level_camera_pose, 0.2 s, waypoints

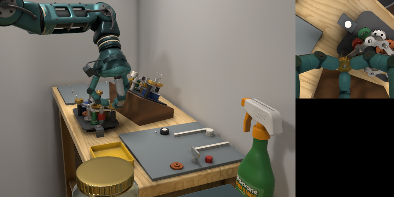R -93 313 849, 0 100 1, -46 -1 89, 19, tips 0 -18 136, 16 9 136, -15 9 136. Base. Camera 379, 0 32 95, 100 -1 0
R477578462500600501454499589019t500500500i500500500m500500500 B500500500

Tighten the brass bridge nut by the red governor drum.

R477578462500600500488500599004t500502499i498499499m503499499
